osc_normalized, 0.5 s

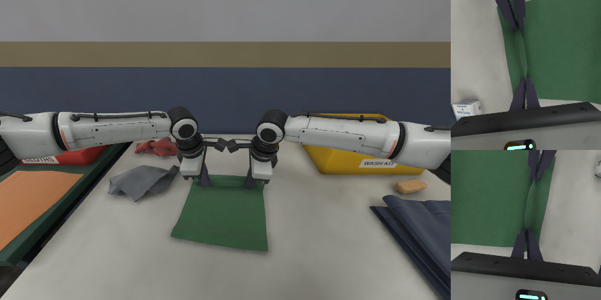R 553 -79 22, 24 10 -97, 97 -6 23, 7. L 562 67 24, 23 -13 -97, -97 6 -24, 5. Base. Head 0 36. Camera 157 0 447, 81 0 -58, 0 -100 0

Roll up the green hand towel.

[0.034, 0.002, 0.077, -0.009, -0.163, 0.001, 0.89, 0.035, 0.001, 0.070, -0.010, -0.173, 0.009, 0.93, 0.000, 0.000, 0.000, 0.000, 0.000]
